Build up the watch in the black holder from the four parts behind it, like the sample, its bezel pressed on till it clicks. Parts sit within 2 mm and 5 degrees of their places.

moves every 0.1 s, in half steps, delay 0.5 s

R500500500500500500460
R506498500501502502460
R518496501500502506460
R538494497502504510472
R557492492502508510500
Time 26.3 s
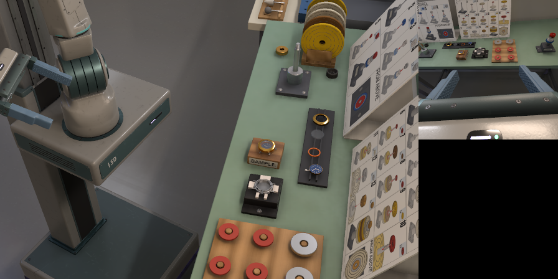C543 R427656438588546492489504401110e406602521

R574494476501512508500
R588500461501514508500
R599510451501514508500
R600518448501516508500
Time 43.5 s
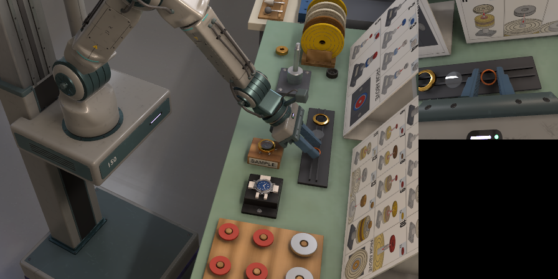C543 R561729477570569481474500403030e465620489

R435470427499518503500
R429484428498518501500
R427496433500518500500
R430510445500516500500
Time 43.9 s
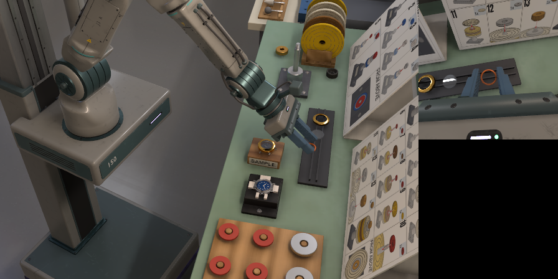C543 R555720470568569476467500406030e458615493

R442518459500514500500
R456524473500510500500
R466524481500508500500
R480522489500506500500
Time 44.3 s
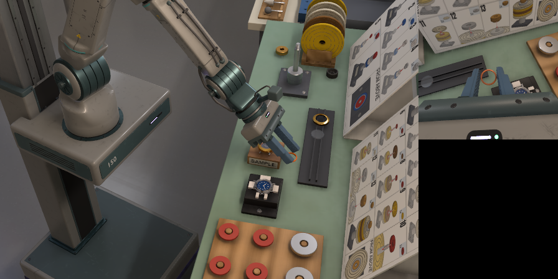C543 R540714455564569467454500411030e447609494

R489518494
R495512498
R498506501
R500502500
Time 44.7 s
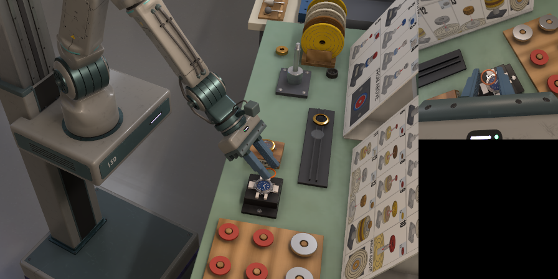C543 R528719447561569461446500416030e442609490

hold
hold
hold
R502504499
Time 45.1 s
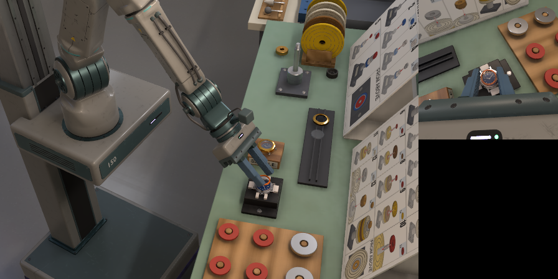C543 R526721446560569460445500417030e443610488

R501510497
R501512497
R499510498
R500508500
hold
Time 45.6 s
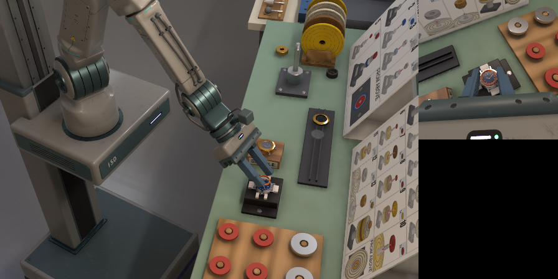C543 R526722446560569460445500417030e443610487

R500502500
hold
hold
R500500500500500500513
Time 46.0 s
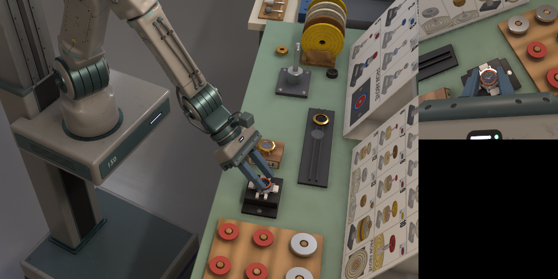C543 R527724446560569460445500417030e444611485

hold
hold
hold
hold
hold
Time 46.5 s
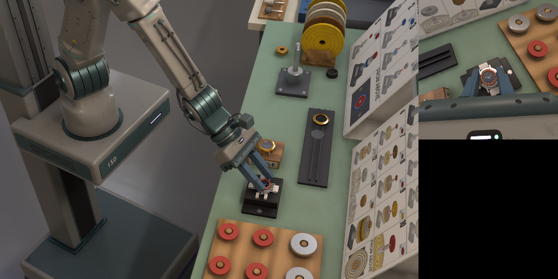C543 R527724446560569460445500417030e444611485

R503488501
R508476503500498500500
R522460511500494500500
R540452518500490500500
R565450532499488498500
R583456544499486498500
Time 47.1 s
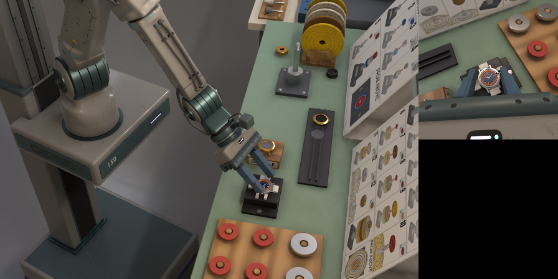C543 R527724446560570460445500417043e444611486

R591472558499484498500
R588488567499484498500
R579504580499484498500e551514529
R567518589499484498500
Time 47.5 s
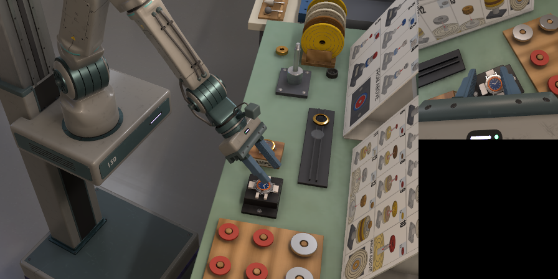C543 R533716448562569463449500414043e443609492

R553528597499484498500
R540536596499484498500
R529536590499486498500
R519534577499488498500
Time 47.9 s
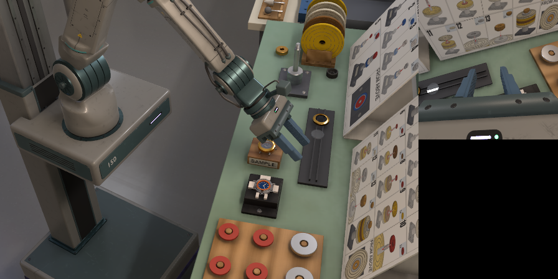C543 R552711461567568470459500409043e453611498

R511530558499490498500
R507528543500492500500
R504524526
R502518514
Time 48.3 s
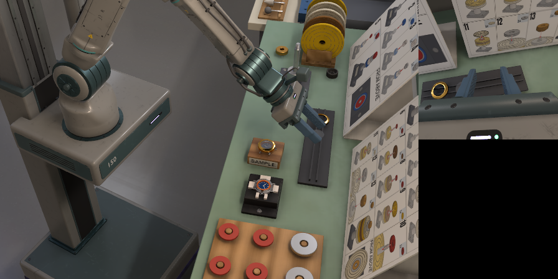C543 R562716478570568477469500405043e460614500

R502512504
R500506500
R500504500
hold
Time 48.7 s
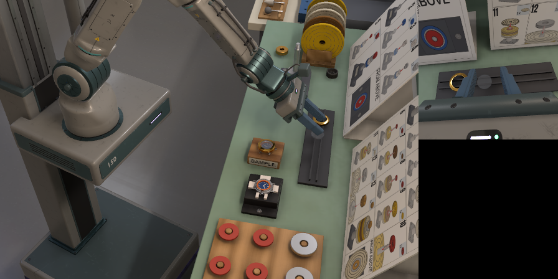C543 R565724492572567482476500403043e467617500

hold
hold
R500508500
R502516499
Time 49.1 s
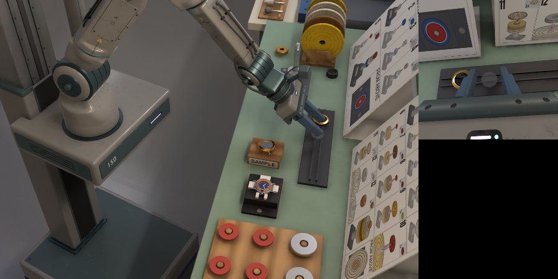C543 R565726494572567482476500403043e468618500

R502520499
R502516499
R500510500
R500506500
hold
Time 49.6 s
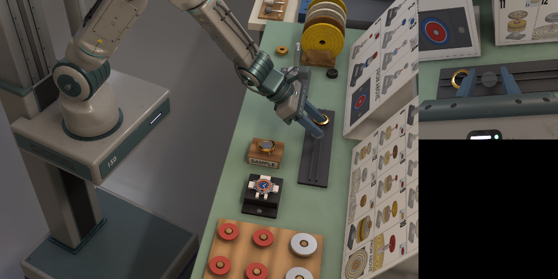C543 R565727494572567482476500403043e469619499

hold
hold
R500500500500500500497
R500500500500500500496
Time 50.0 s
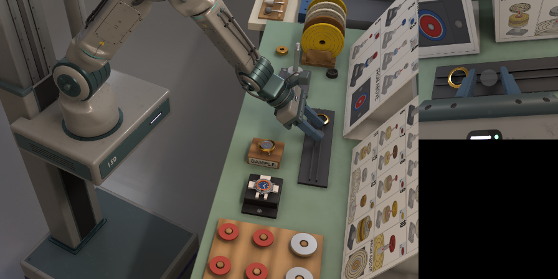C543 R566730493572567482476500403043e471621498

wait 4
R500500500500500500497
hold
R500500500500500500497
hold
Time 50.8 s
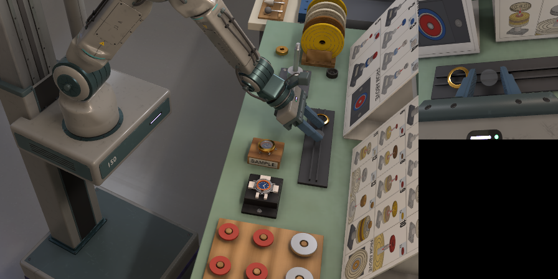C543 R566730494572567482476500403039e471621498

R499500498500500500497
hold
hold
R500500500500500500496
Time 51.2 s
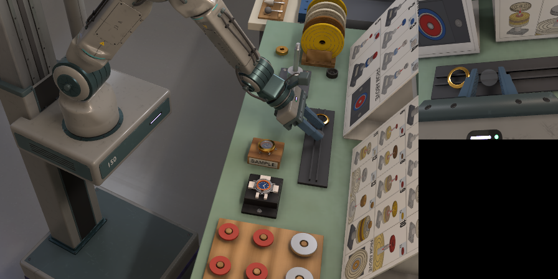C543 R566730494572567482476500403033e471621498

R500500500500500500509
hold
hold
hold
hold
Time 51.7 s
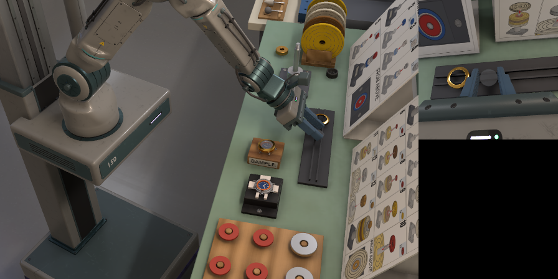C543 R566730493572567482476500403032e471621498

R497488499
R495476493502502499500
R488460477500506500500
R481452458500510500500
R470442437500512500500
R459440417500516500500
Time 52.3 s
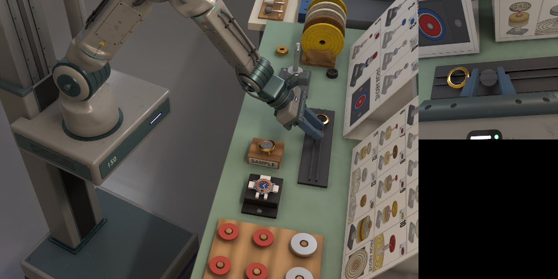C543 R566730493572567482476500403032e470621498

R454444409500516500500
R449452408500516500500
R443462409500516500500
R436472408498518501500
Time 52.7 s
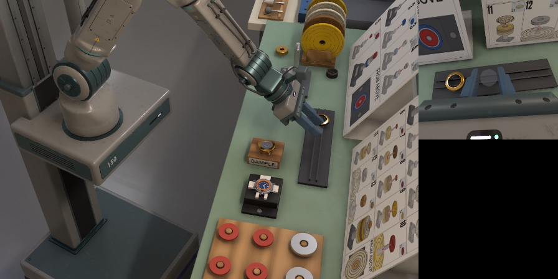C543 R561720485571567478470500405032e462615500

R427494413498518501500
R423514424500516500500
R427530439500514500500e477500475
R439540456500514500500
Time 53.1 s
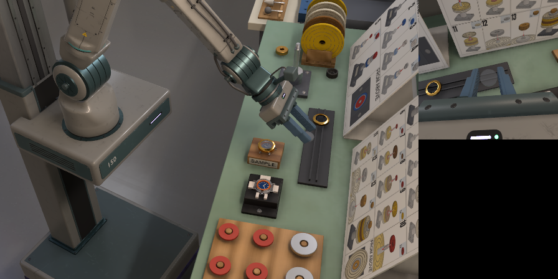C543 R550709466568567470459500409032e449609499

R455542475500510500500
R467538483500508500500
R481530491
R490522496
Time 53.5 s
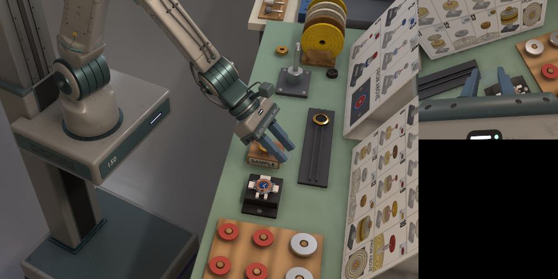C543 R535711450564567462449500414032e442607495

R495512498
R497506499
R500504500e500502489
Re497502488
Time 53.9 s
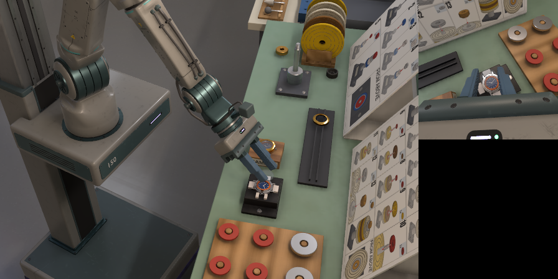C543 R527719446562567458444500417032e443609490

hold
hold
R501506502
R500512500
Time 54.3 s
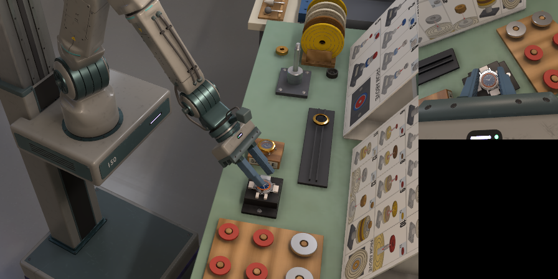C543 R527721446561567458444500417032e443610488

R500514500
R500512500
R500510500
hold
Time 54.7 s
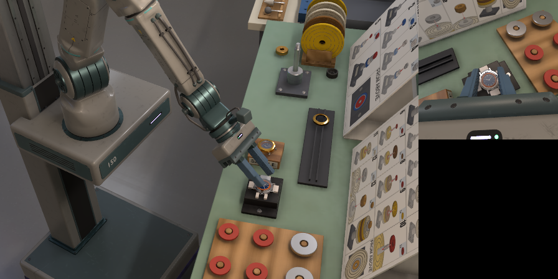C543 R527721446561567458444500417032e443610487

hold
hold
R500500500500502500522
hold
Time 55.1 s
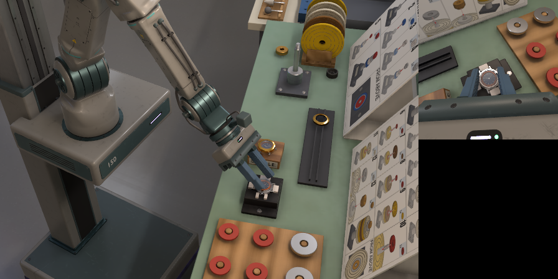C543 R527724446561567458444500417032e445611485

R500500500500500500500
hold
hold
hold
R503490501
